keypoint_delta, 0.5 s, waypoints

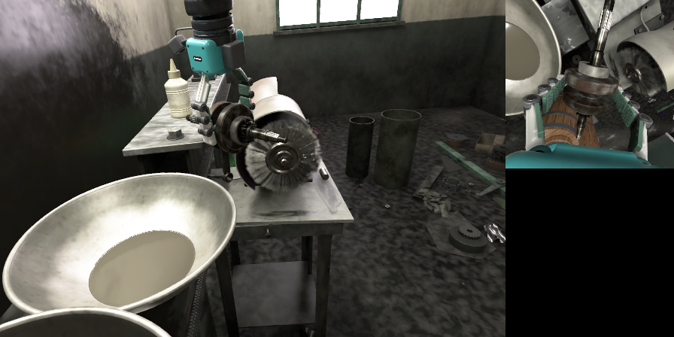R -57 182 534, 3 99 16, 65 -14 75, 91. Camera 1206, -3 46 89, 100 7 0

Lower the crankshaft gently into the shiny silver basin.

R501494501506499505492503492
